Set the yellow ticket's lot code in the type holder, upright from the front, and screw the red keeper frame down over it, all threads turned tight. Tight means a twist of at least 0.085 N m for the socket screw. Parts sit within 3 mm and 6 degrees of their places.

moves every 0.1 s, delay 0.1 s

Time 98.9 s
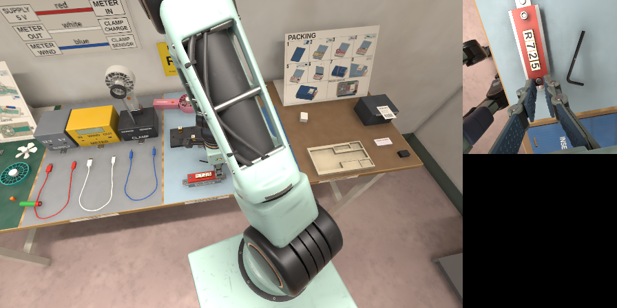C556 R489676347500600500477500597015e487523319

R499499502500452500485
R499499501500471500500
R499500500500491500500
hold
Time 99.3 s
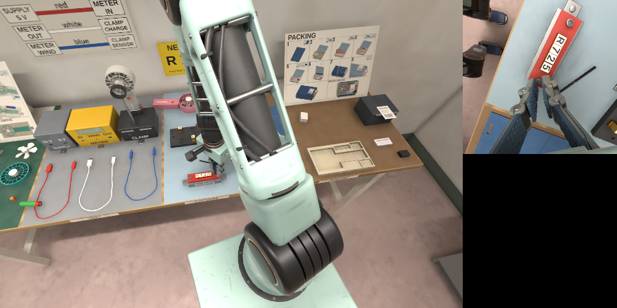C556 R489676348500600501422500562009e492522321

hold
hold
R500500500500502500500
R500500500500511500500
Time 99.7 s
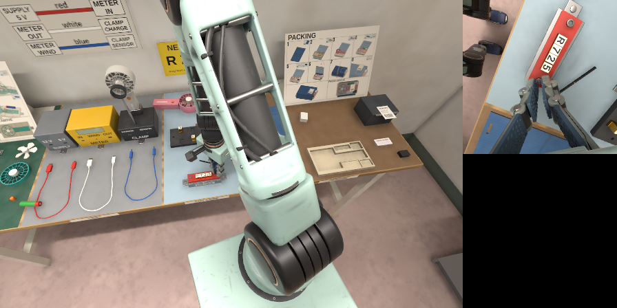C556 R489676348500600501422500563009e492522321

R501500499500522500500
R501500499500526500500
R501500499500527500500
R500500499500527500500
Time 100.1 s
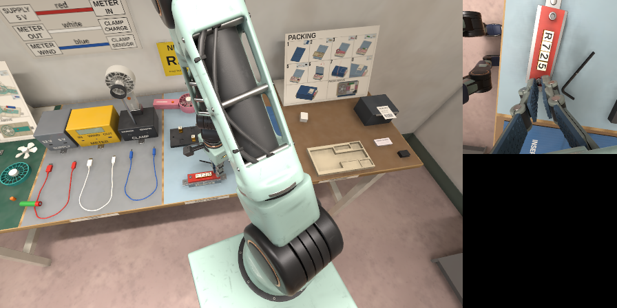C556 R489676348500600501446500584009e490522320

R500500499500527500500
R500500499500527501500
R500500499500526501500
R500500499500527500500
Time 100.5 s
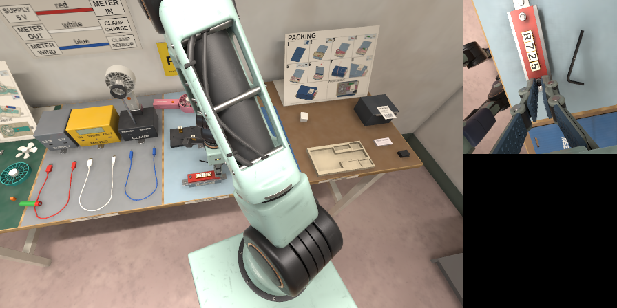C556 R489676347500600500484500599009e487523319

R500500499500527500500
R500500499500526500500
R500500499500526500500
R500500499500527500500
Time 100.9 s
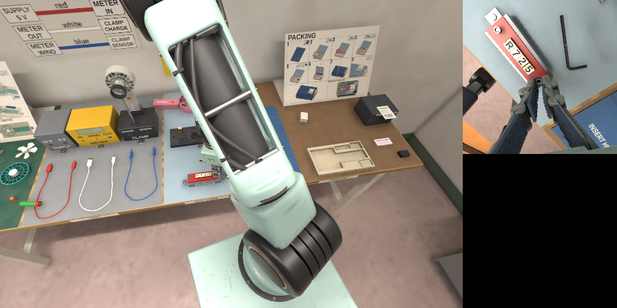C556 R489676347500600500525500597009e483523317

R500500499500525500500
R500500499500515500500
hold
hold
